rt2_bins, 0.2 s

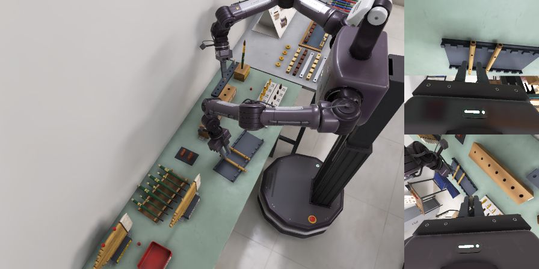R 553 -93 1049, -25 55 -79, 36 -71 -61, 10. L 465 208 846, -41 16 -90, -36 -93 0, 22. Base. Camera 331 986 2220, 17 -52 -84, -96 -27 -3

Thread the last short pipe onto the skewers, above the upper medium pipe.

0 128 128 128 128 128 128 255 128 128 125 128 128 128 203 128 128 128
